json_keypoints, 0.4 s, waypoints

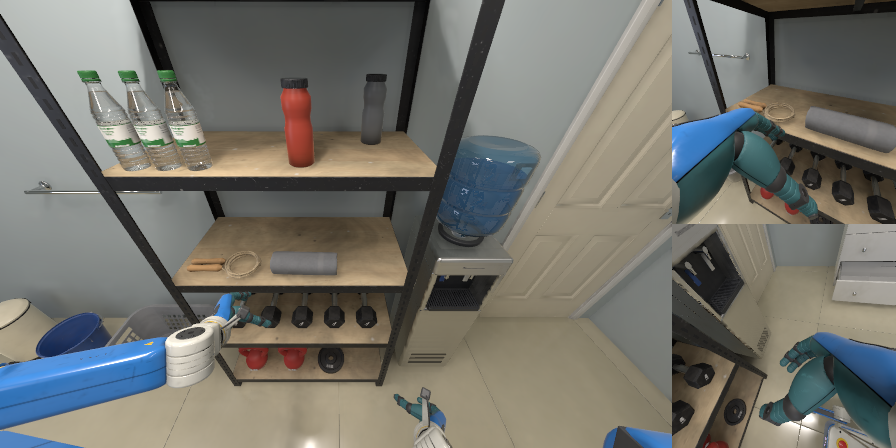R 348 -200 755, 65 38 -67, -1 -87 -50, 63, tips 15 8 125, 21 85 125, 4 86 125. L 487 215 971, 47 -48 -75, -72 -70 0, 96, tips 15 13 123, 21 -102 126, 4 -107 125. Base. Head 0 36. Camera 139 1 1501, 81 0 -59, 0 -100 0
{"right": {"points": [270.7, -244.9, 834.4, 348.6, -163.9, 775.3, 347.7, -235.9, 733.9], "thumb": [14.8, 7.7, 124.6], "index": [21.2, 85.5, 125.1], "middle": [3.6, 86.2, 125.3]}, "left": {"points": [430.6, 272.5, 1060.0, 445.2, 174.9, 970.4, 528.2, 255.9, 970.7], "thumb": [15.2, 12.6, 122.9], "index": [21.0, -101.5, 125.5], "middle": [4.0, -106.5, 125.4]}, "base": [0.0, 0.0, 0.000], "head": [0.002, 0.628]}

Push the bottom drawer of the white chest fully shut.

{"right": {"points": [271.0, -245.4, 790.4, 348.9, -164.2, 731.5, 348.1, -236.3, 689.8], "thumb": [15.0, 7.6, 124.4], "index": [20.9, 85.7, 125.1], "middle": [3.6, 86.0, 125.2]}, "left": {"points": [430.6, 272.5, 1016.4, 445.1, 174.9, 926.7, 528.2, 255.9, 927.1], "thumb": [15.3, 13.1, 122.7], "index": [21.1, -105.6, 123.9], "middle": [4.0, -106.7, 125.4]}, "base": [0.0, 0.1, 0.000]}
